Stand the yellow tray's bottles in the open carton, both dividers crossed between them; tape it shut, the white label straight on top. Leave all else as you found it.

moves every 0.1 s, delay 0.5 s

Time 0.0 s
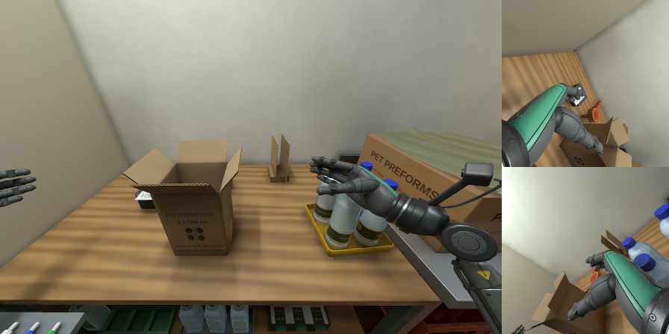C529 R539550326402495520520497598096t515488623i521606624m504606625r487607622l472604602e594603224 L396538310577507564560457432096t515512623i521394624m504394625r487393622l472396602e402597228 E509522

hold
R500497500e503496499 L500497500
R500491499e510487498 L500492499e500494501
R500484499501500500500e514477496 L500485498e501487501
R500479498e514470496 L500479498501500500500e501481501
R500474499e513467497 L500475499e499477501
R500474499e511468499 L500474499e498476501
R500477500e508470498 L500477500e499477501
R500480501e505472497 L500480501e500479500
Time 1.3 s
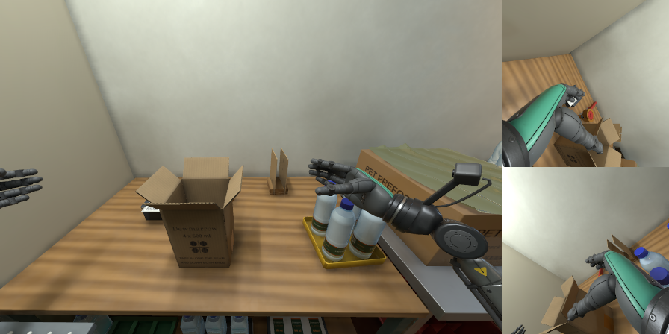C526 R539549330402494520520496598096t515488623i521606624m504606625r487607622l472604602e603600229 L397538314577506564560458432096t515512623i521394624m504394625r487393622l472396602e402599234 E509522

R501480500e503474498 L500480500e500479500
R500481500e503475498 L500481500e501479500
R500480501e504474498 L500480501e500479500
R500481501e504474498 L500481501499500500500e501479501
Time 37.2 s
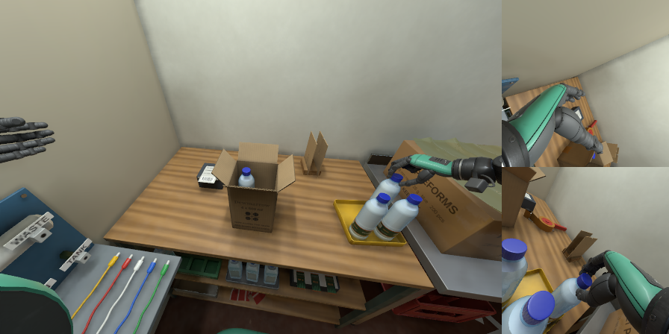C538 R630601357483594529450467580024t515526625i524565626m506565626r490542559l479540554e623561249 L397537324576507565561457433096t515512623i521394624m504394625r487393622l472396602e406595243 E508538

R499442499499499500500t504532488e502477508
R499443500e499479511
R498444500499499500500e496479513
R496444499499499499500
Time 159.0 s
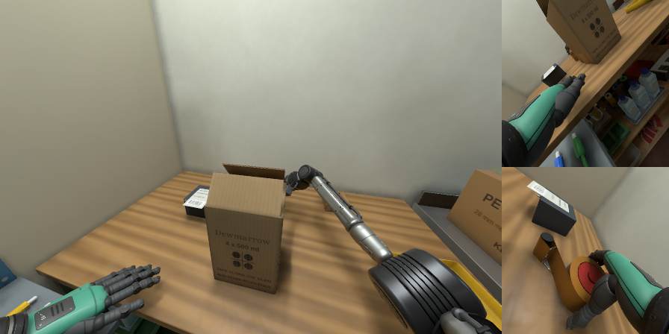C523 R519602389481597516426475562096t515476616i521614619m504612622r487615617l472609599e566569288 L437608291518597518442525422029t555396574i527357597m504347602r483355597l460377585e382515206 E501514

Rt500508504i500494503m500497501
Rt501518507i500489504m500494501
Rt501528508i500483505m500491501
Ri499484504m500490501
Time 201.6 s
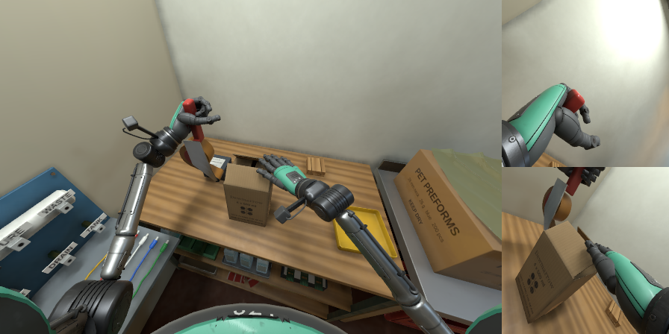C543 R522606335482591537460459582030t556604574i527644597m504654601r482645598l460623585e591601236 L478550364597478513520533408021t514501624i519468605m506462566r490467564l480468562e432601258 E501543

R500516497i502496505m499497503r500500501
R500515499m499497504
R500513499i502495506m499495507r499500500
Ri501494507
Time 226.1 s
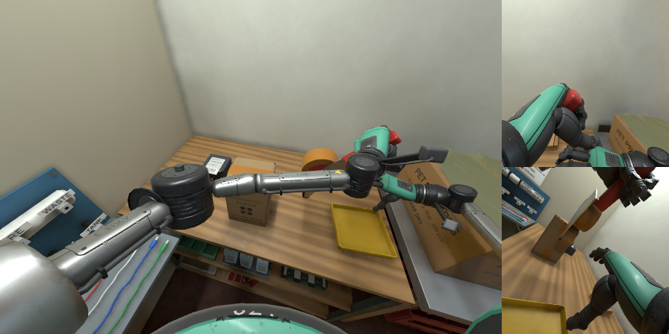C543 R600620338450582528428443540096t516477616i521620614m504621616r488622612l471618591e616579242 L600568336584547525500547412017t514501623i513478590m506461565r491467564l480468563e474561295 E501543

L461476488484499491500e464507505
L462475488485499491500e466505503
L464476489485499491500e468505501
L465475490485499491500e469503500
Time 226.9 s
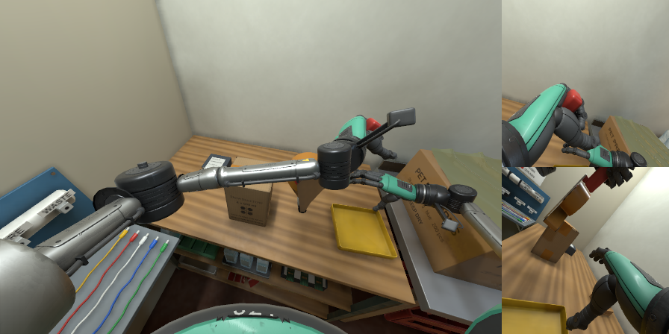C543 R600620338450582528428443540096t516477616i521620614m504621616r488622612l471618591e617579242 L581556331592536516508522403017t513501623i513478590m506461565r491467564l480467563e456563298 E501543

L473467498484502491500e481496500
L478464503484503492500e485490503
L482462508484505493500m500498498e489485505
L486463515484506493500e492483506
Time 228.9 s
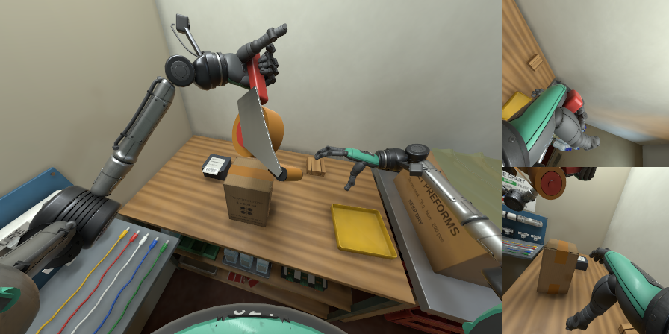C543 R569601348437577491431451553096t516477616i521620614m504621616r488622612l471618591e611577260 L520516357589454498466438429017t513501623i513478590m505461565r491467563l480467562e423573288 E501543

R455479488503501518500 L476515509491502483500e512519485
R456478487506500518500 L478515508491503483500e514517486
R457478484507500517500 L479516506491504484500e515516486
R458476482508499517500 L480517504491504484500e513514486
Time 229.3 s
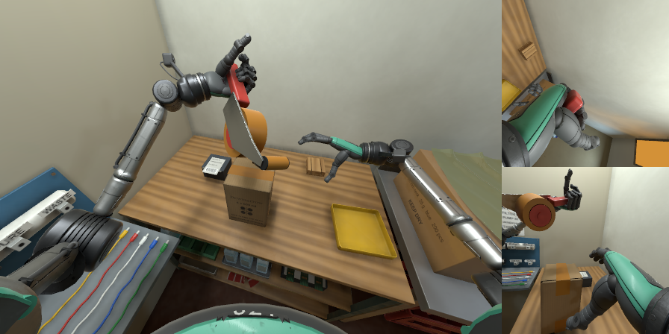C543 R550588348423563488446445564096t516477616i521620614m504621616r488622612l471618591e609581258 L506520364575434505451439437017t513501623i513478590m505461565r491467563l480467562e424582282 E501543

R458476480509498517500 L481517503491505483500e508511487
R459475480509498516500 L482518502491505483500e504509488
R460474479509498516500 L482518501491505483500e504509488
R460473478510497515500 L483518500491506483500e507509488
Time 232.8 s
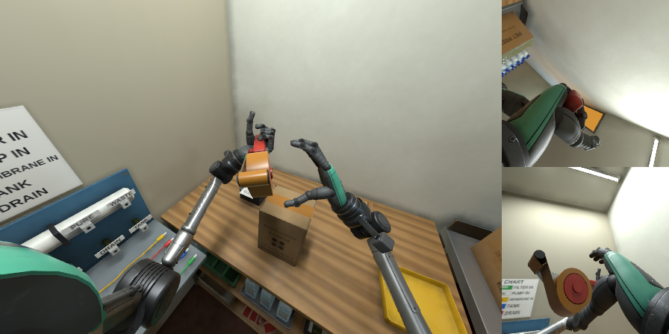C535 R523561325401501517506409540096t516477616i521620614m504621616r488622612l471618591e577607231 L516544372524405518404474489017t513501623i513478590m505461565r491467563l480467562e451601282 E516535

R497500500
hold
hold
hold
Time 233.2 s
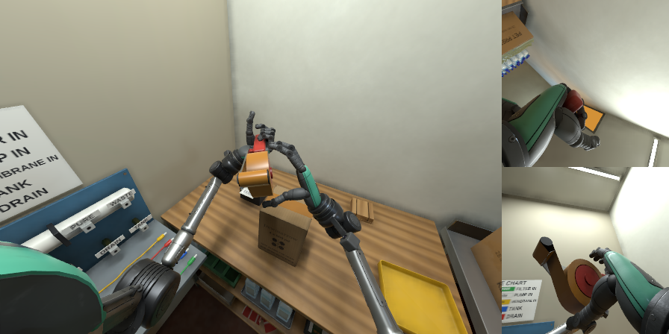C535 R511562327401497515508409540096t516477616i521620614m504621616r488622612l471618591e569608233 L517544372524405518404474489017t513501623i513478590m505461565r491467563l480467562e452601282 E516535

hold
R501499499
R502500499
R501500499
hold
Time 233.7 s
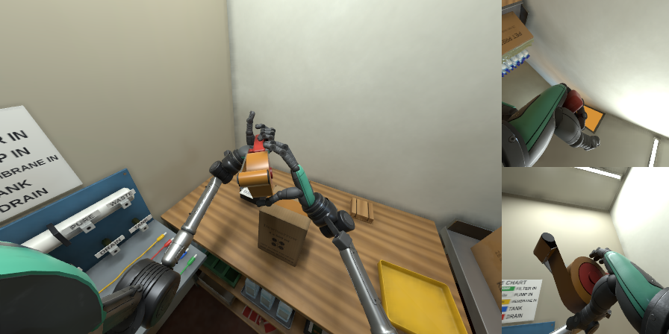C535 R509562327401498515508409540096t516477616i521620614m504621616r488622612l471618591e568608234 L517544372524405518404474489017t513501623i513478590m505461565r491467563l480467562e451601282 E516535

hold
Rt499501503i500497503m500496504r500495504l501496503
Rt499504504
Rt500504503i500496503m500495504r500495504l500496503
Rt500503501i500494504m500494504r500494504l500497503
Rm500494503r500494504l500496504
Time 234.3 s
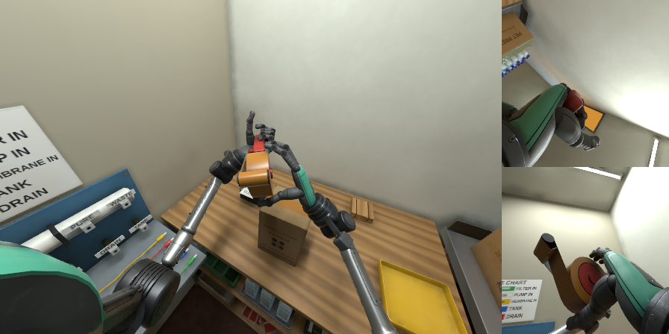C535 R509562327401498515508409540096t516477616i521620614m504621616r488622612l471618591e568608233 L517544372524405518404474489017t513501623i513478590m505461565r491467563l480467562e451601282 E516535

Ri500495503m500494503r500493503l500495504
Rt500501501i500494504m500494503r500493503l500495504
Rt500502501i500499501m500495503r500494502l500496503
Rt500503502m500495502r500496501l500496503
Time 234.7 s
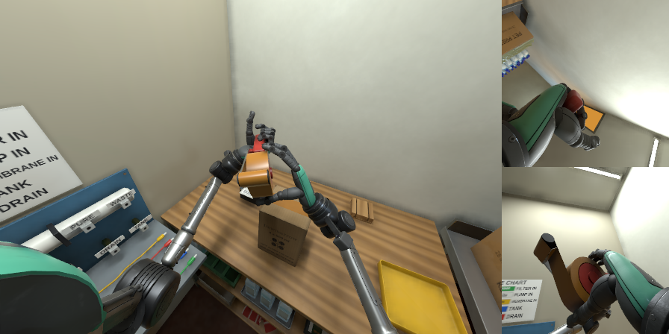C535 R509562327401498515508409540096t515480619i521617617m504616620r488616617l472614595e568608233 L517544372524405518404474489017t513501623i513478590m505461565r491467563l480467562e451601282 E516535

Rt500505503i500500499m500494500r500495500l500494504 Lm501498497
Rt500505503i500501499r500495500
Rt501507501i500491503m500499500r500499500l500496502
Rt501520504i500485505m500495501r500497501 Lm501498496
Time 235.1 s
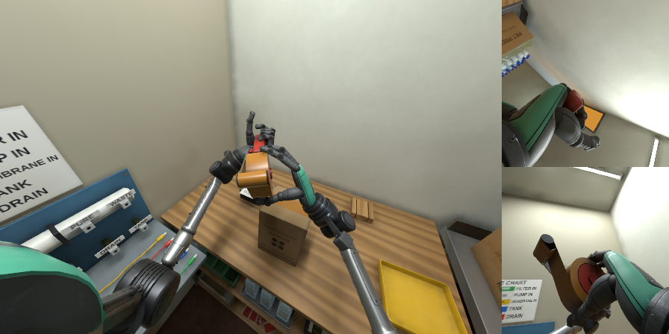C535 R509562327401498515508409540096t515481619i521612621m504609624r488608621l472608600e568608233 L517544371524405518404474489017t513501623i513478590m505461566r491467563l480467562e451601282 E516535

Rt501531505i499479506m500491502r500494501
Rt500531504i499480505m500490501r501494501 Lm501499495
hold
Rm500492501r501495501
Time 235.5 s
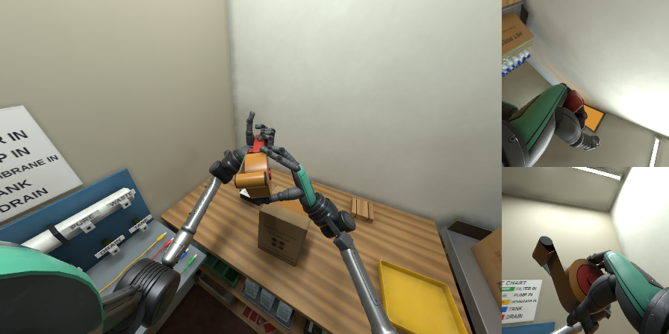C535 R509562327401497515508409540096t514481620i521612622m504606625r487605621l472603603e568608233 L516544371524404517404474490017t514501623i513478590m505461566r490467563l480467562e451601282 E516535

L501498501496499501500
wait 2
L500499500499499500500m500499499r500500499l501500499
Lm500500499r500500499l500501500
L501499501498499501500t500501500i500499501m500499500r500499500l500499500
Lt500502500i501498501m500499500r500499501l499499500
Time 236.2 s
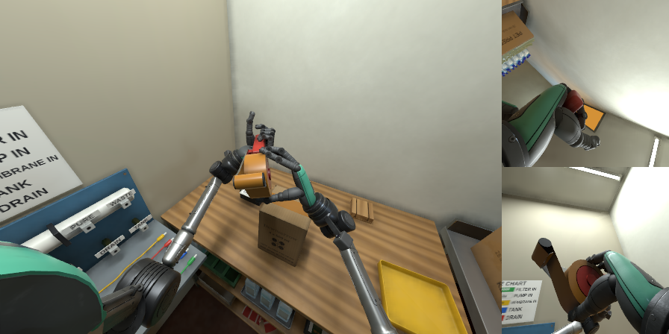C535 R509562327401497515509409540096t515487622i522608623m504604626r487603621l472601604e568608234 L516544371524404517404474490017t514501623i513477590m506461566r491467563l480467562e452601282 E516535

Lt500503500i501498501l499499500
Rt500528503i498480505m501489501r502493501 Lt500503500i502496504m500499503r499499504l500499504
Lt502505501i509469526m499489535r498487537l498486533
Lt501508499i509441532m499454555r497450555l496461546
Lt501508498i505422522m498441548r497440547l494444536
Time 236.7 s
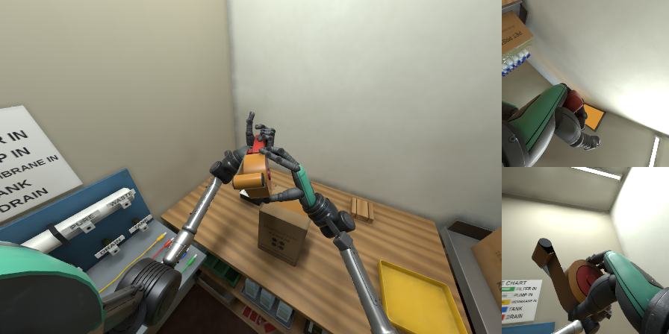C535 R509562327401497515509409540096t515487622i522608623m504605626r487603621l472601604e568608234 L516544371523404516404475490017t514501623i513477591m506461567r491467564l479468563e452601282 E516535

Lt501507498i500440505m499447523r498447521l495446510
Rt501526503r501491502 Li497473498r501472503l499472497
Lt500501500i498498500m500489500l500486495
Lt499497501i499504502m500494500r500492499l500491496
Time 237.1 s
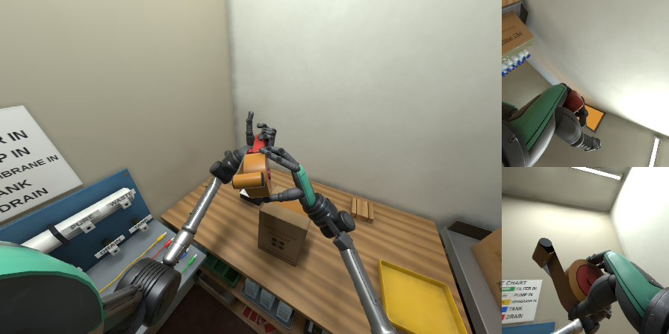C535 R509562327401497515508409540096t514488623i522609623m504606626r487604621l472601604e568608234 L517544372523404517404475490026t514506624i517469600m506461576r490466574l480466572e452601282 E516535

Lr500494499l499492496
hold
L500500499m500499500r500497500l500498499
L498506498i500498499
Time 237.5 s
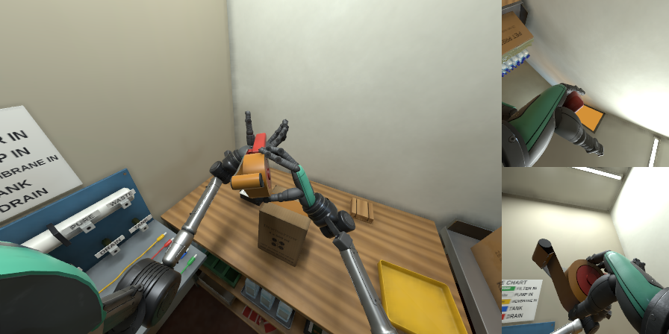C535 R509562327401498515508408539096t514488623i522609623m504606626r487604621l472601604e568608234 L517544372523404518404474489096t516515622i522391623m504400625r487403623l472405607e452601282 E516535

L497512497
L496516496
L495519496
L493525495
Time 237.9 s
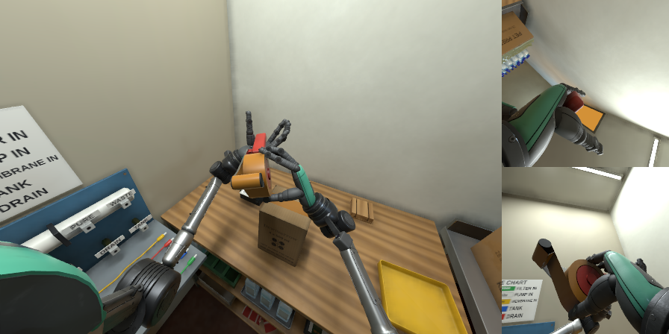C535 R509562327401498515508408539096t514488623i522609623m504606626r487604621l472601604e568608234 L517544372524404518404474489096t515513623i521396625m504395625r488395622l472398603e452601282 E516535

L492532493e495506489
Rt498526503i497480506r503492502 L491535492
L491537493
L491536493
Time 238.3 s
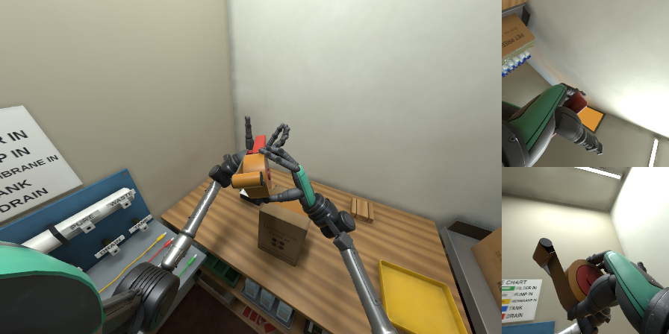C535 R509563327401498515508409540096t516488623i521609623m504605626r487604622l472601604e568608233 L515548371524405518404474489096t515512623i521398625m504394625r488393622l472396602e451602280 E516535

Rt497525503m501488501r503492502 L492531493
L495518496
Rt496525502r503493501
hold
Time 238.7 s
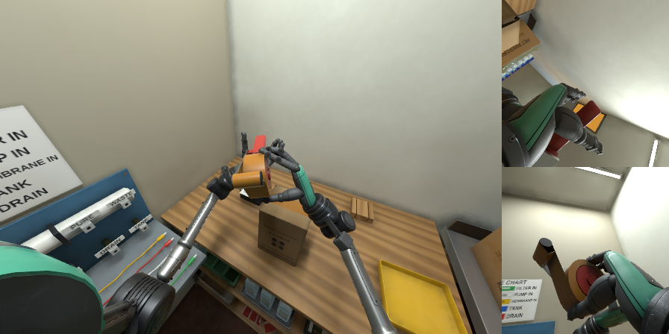C535 R509562327401498515508409540096t516488623i521609623m504605626r487604622l472601604e568608233 L512561368524405518404474489096t515512623i521398625m504394625r488393622l472396602e450605275 E516535

hold
Rt495524502i498479505m502487501r503491502
R500498500 Lt500499500i500499499m500501500r500501500l500501500
R507493506499502495500e517495507 L498500501504499504500t500494501i500504500m500507500r500507500l500505503
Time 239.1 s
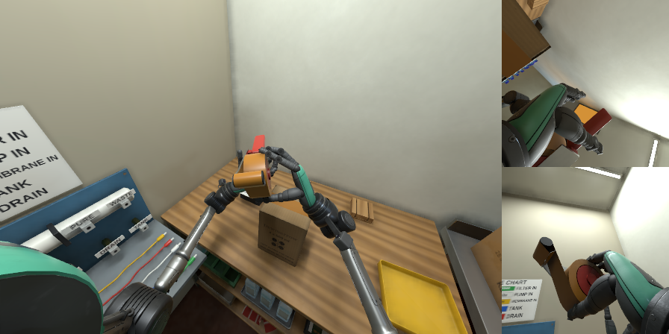C535 R509562327401498515508409540096t516488623i520609623m504605626r487604622l472601604e568608233 L509574366524405518404474489096t515512623i521398625m504394625r488393622l472396602e450606272 E516535

R517485515497504488500t495523502e540486515 L496501503510497509500t500488501i500509500m500512500r500512500l500508504
R524480520495505484500e552478520 L494501505514496512500t500484501m500512500r500511500
R526478522495506483500 L495501506515495513500t500487500m500512500r500511500l500507503
R525478522495506482500 L495501506515495513500t500488500i500506499m500512500r500511500l500506503
R524477521495506482500t494522502m501486501r504491502 L494500505515495512500t500486500i500509499m500512500r500511500l500510502
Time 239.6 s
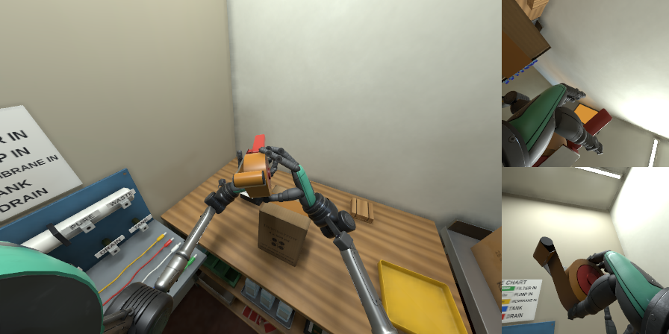C535 R509562327401498515508409540096t515489623i521609623m504606626r487605622l472601604e568608234 L509573366524405518404474489096t515512623i521399626m504394625r488393622l472396603e450606272 E516535

R523478520494506483500 L493499504515495512500t500487500i500510500m500512500r500511500l501514502
R523478521494506483500 L493499504515495512500t500496500i500511500m500505500r500511500l500513500
R524478521495506483500 L493499504515495511500t500498500i500505500m500505500r500505500l500504500
R524478522495506483500 L493499505516495511500t500498500i500505500m500504500r500504500l500503500
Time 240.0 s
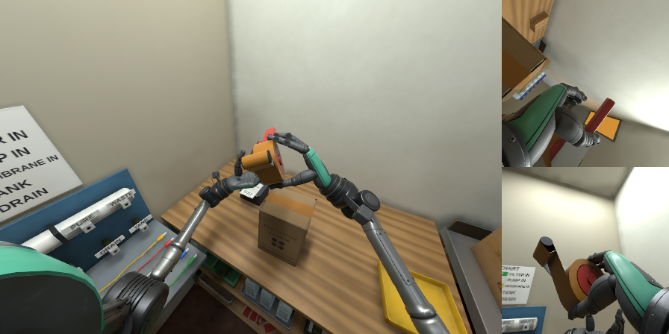C535 R516558334403516520494411545096t515489623i521609623m504606626r487605622l472601604e586600241 L508574367536407506409464481076t515498624i521408626m504407625r488405622l472404606e446603277 E516535

R523479521495506483500 L493498505516495511500i500503500
R523479521495506482500 L493498504515495512500t500497500i500503500m500501500
R522479521495506482500 L492498504515495511500t500501500i500501500l500499500
R522478522495506483500 L491497504516495511500t501500500i500501500l500501500
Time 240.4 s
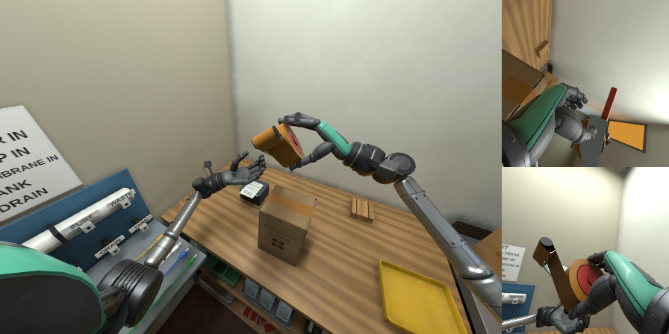C535 R527549344414545525474420555096t514489623i521609623m504606626r487605622l472601604e603583250 L506575369554417487420453463047t515483624i521419626m504422625r488421622l473420609e442600282 E516535

R522479522495506483500e496458519 L490497504516495511500t500499500
R522479521495506482500e493457518 L490496503516495511500t500499500
R521479521495506482500e488460517 L487494503516494511500
R520480521495505483500e482459520 L484493503516494511500
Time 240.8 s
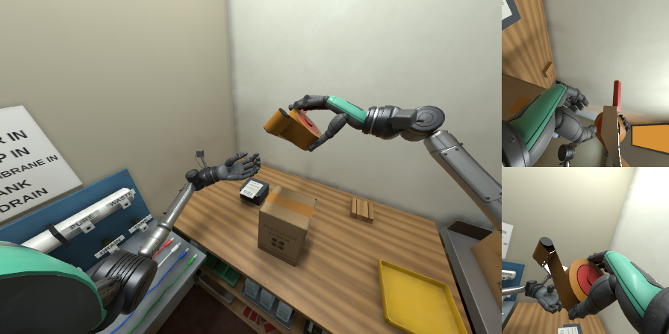C535 R538542354431567527460434563096t514489623i521609623m504606626r488605622l472601604e610565258 L504575370568432474431451446041t515481624i521425626m504426625r488424622l473422609e438597285 E516535

R520480522495505482500t495521502m501485501r503490502 L480492502515495511500
R520480522495506482500 L477491502515495511500
R514484515497504487500 L477491502516495511500
L479493502516495511500
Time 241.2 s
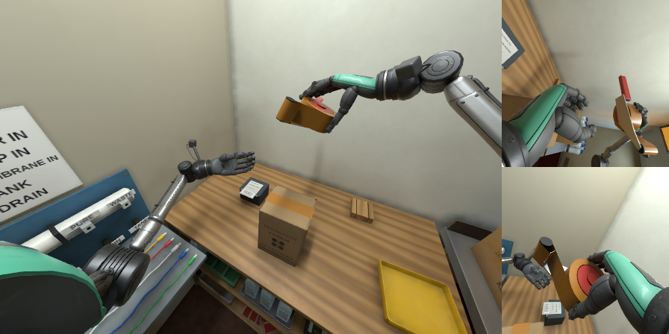C535 R547536363450583525452449571096t514489623i521609623m504606626r488606622l472601604e608548266 L501576372579448467442454433041t515481624i521426625m504425625r488424622l472423609e433595287 E516535

R501498500 L483496501515495511500e483492497
L486498500515495511500
L489500500516495511500
L491501501516496511500
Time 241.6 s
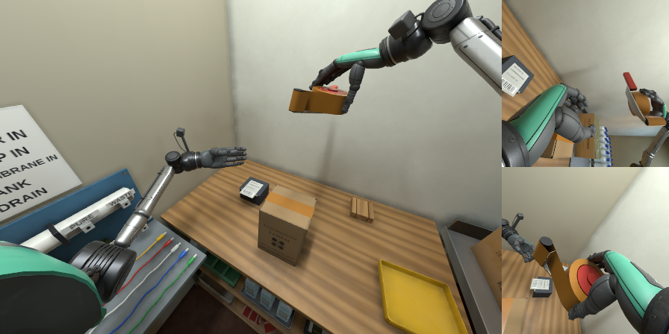C535 R558528373478596520447471580096t514489623i521609623m504606626r488605622l472601604e598530274 L493573373589473464456464417040t515481624i521426625m504425625r488424622l472423609e426592287 E516535

L492502501516496511500
L493503501516496511500
L495503501516495511500
L496502501516495511500
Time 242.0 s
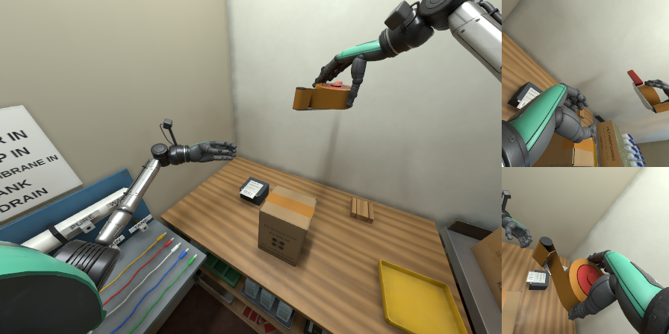C535 R560526375483597519446475580096t514489623i521609623m504606626r488605622l472601604e595527276 L485573374595496468468478408040t515481624i521426625m504425625r488424622l472423609e420589286 E516535

L497503500516496511500
L497503500516496511500
L498503501516496510500
Rt496520502r503489502 L498502501516496510500
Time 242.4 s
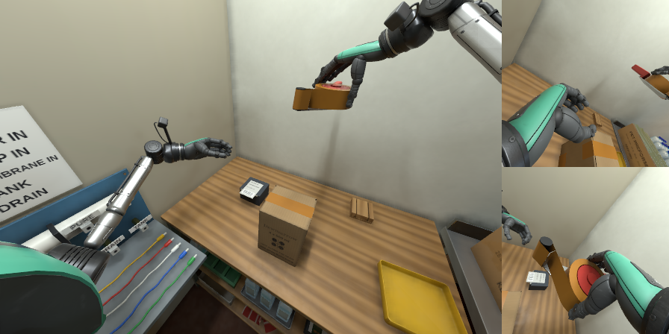C535 R560527375483597519446475580096t514489623i521609623m504606626r488605622l472601604e596527276 L482575375595519476476496403040t515481624i521426625m504425625r488424622l472423609e416589283 E516535

L499502500516496511500
L500502500516495511500
L501502500516495511500
L502502500516496511500
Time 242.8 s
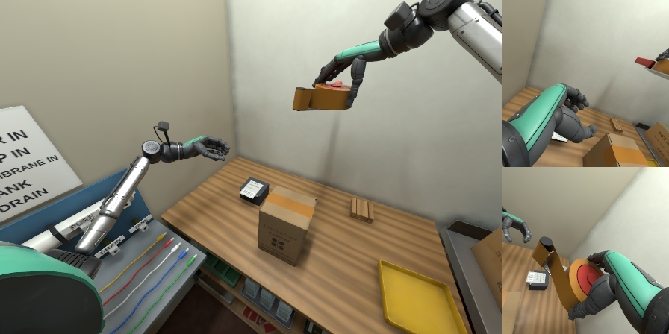C535 R560527375483597519446474580096t514489623i521609623m504606626r488605622l472601604e595527276 L480577377592539489481516403040t515481624i521426625m504425625r488424622l472423609e414589281 E516535

L503501501516496512500
L505501501516495512500
L506499501515495511500
L507498501515496511500
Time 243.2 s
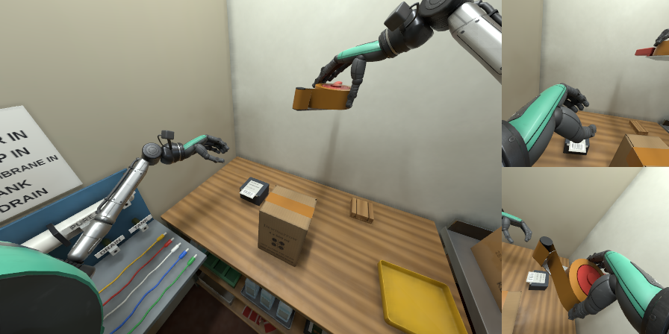C535 R560527375483597519446475580096t515489623i521609623m504606626r488605622l472601604e595527276 L479579378584553505483536408040t515481624i521426625m504425625r488425622l472423609e412591277 E516535

L508497502515495512500
L510496502515495512500
L512495502515495512500
L513494502515495512500
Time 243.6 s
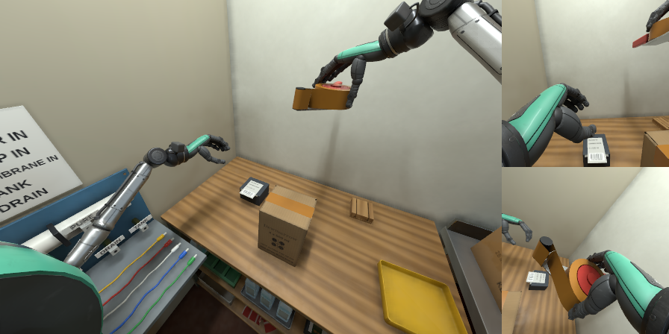C535 R560527375483597519446475580096t515489623i521609623m504606626r488605622l472601604e595527276 L480580379573564525482553417040t515481624i521426625m504425625r488425622l472423609e411592274 E516535

L514494502515494512500
L515493503514494512500
L511495502510496509500
hold
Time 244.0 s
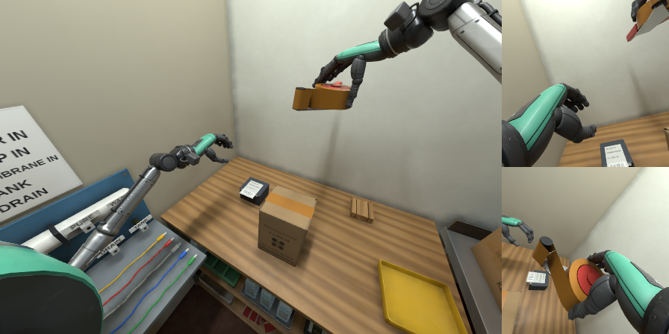C535 R560527375483597519446475580096t515489623i521609623m504606626r488605622l472601604e596527276 L483579381559568544477566429040t515481624i521426625m504425625r488425622l472423609e412593273 E516535

hold
L499499499500500500500
hold
hold
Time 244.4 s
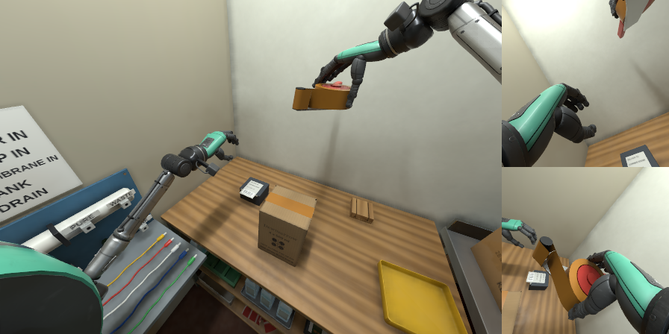C535 R560527375483597519446475580096t515489623i521609623m504606626r488605622l472601604e595527276 L488576383543565562469576442040t515481624i521426625m504425625r488425622l472423609e420597274 E516535

Le490493503
L500499500e476483507
Le468475509
Le469472510
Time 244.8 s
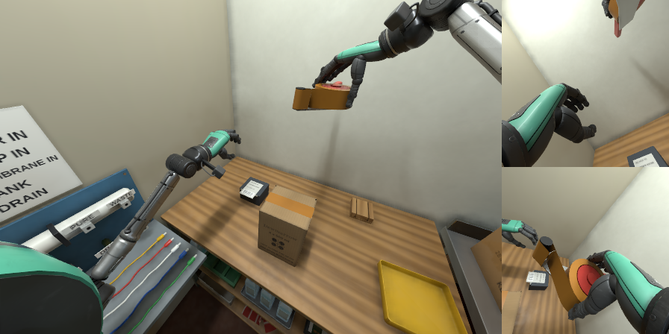C535 R560527375483597519446475580096t515489623i521609623m504606626r488605622l472601604e596527276 L489576383540564566467577445040t515481624i521426625m504425625r488425622l472423609e421598274 E516535

L499499500e473471509
Rt497521502i497480505m501484502r503488503 Le477471509
Le479472508
L500499499500500500500e482473508
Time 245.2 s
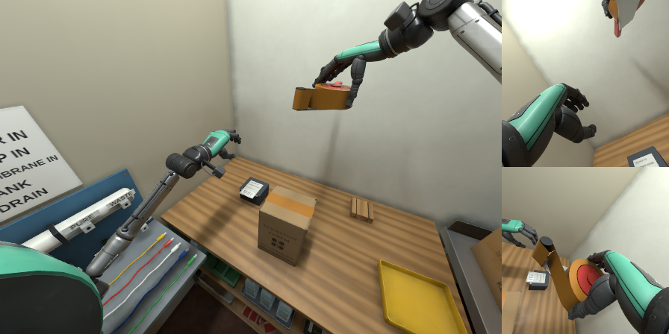C535 R560527375483597519446474580096t515489623i521609623m504606626r488605622l472601604e595527276 L489575383539564566467577445040t515481624i521426625m504425625r488425622l472423609e417595275 E516535

Rt495521502r503490502 L499498499e484473508
Le487473508
Le489474507
L499499500e492478506
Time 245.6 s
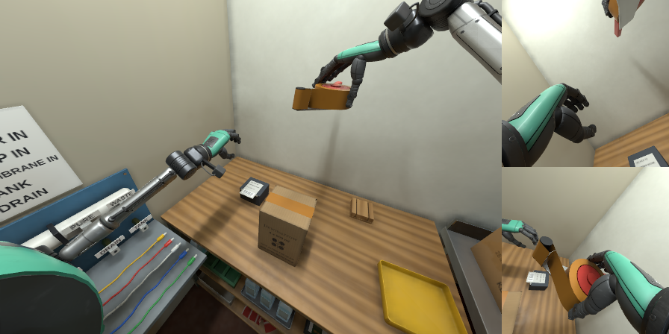C535 R560527375483597519446475580096t515489623i521609623m504606626r488605622l472601604e596527276 L489576383540565565467576445040t515481624i521426625m504425625r488425622l472423609e406583279 E516535

Le495487503
L500499499500499500500
Rt493521502 L500499499
hold
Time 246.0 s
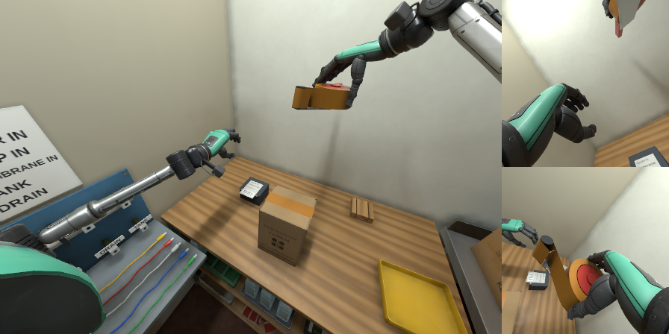C535 R560526375483597519446475580096t516489623i521609623m505606626r488605622l472601604e595527276 L489576383539565565466576445040t515481624i521426625m504425625r488425622l472423609e399572282 E516535

hold
R500499499 L500501499
R500504499e498510502 L500506499e501510499
R500510499e496518504 L500511499e502519498
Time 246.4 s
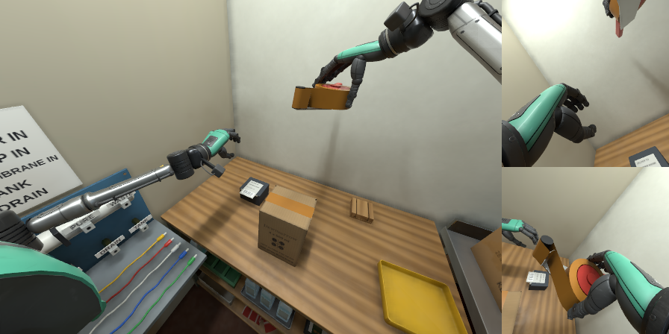C535 R560527375483597519446474580096t516489623i521609623m505606626r488605622l472601604e595527276 L489576383540565565466576445040t515481624i521426625m504425625r488425622l472423609e397566284 E516535

R500516500e496525505 L500517499e502526498
R500517500e497526504 L500519500e502528498
R500523500e499530504 L500524500e503530498
R500524499e500530503 L500525500e503530498
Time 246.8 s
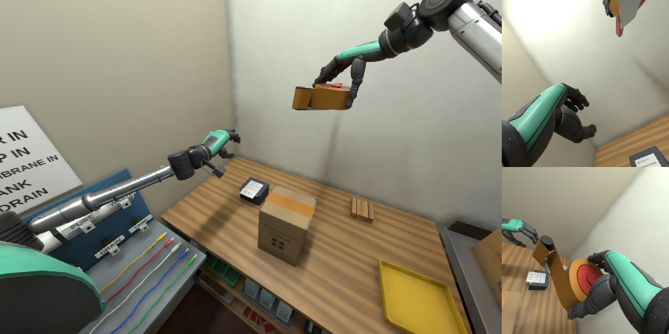C535 R560527375483597519446474580096t516489623i521609623m505606626r488605622l472601604e596527276 L489576383539565566467576444040t515481624i521426625m504425625r488425622l472423609e397566284 E516535

R499522499e500528503 L500523499e502528498
R500520499e499526504 L500521499e501526499
R499518499e499523504 L500519499e501524500
R500518499e500523503 L500520500e501524500
